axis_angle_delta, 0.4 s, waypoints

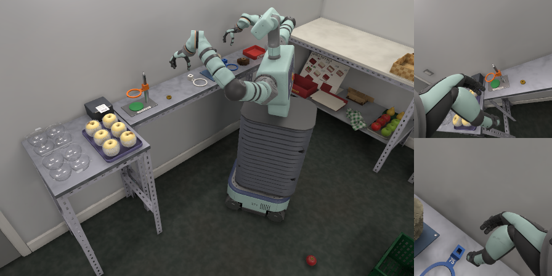R 431 -435 1013, 11 19 -98, 87 -50 0, 52, tips 13 7 104, 18 72 105, 3 72 105. L 468 302 1202, 0 -17 -99, -100 -1 0, 58, tips 12 -4 104, 18 -75 105, 3 -75 106. Base. Camera -71 1533 1947, 23 -70 -67, -95 -32 1

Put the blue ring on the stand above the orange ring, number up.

right position: 1.1 -0.7 -8.1; rotation: -0.24 -0.96 -0.17 0.2; gripper: 5.2; thumb: 0.0 0.0 0.0; index: 0.0 0.0 -0.1; middle: 0.0 0.1 0.0
left position: 0.0 0.0 0.0; thumb: 0.0 0.0 0.0; index: 0.0 0.0 0.0; middle: 0.0 0.1 0.0
base: 0.0 0.0 0.0
